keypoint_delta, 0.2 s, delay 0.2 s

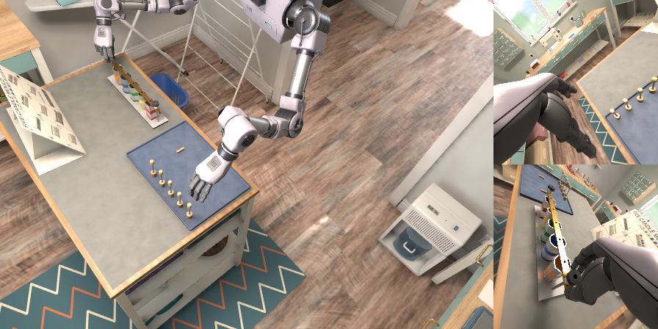R -521 1160 1375, -1 100 1, 4 1 -100, 35, tips 15 22 124, 23 72 125, 5 72 126, -11 40 66, -27 37 59. L -35 1000 619, 0 100 0, 81 0 59, 96, tips 15 12 123, 26 -105 124, 5 -106 125, -16 -106 122, -40 -102 103. Base. Camera 1292, 7 82 57, 100 -9 0

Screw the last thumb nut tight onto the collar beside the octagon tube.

R499498499488501482518500516t500506500i500494500m500491500r500500500l500500499 L500500500 B500500500
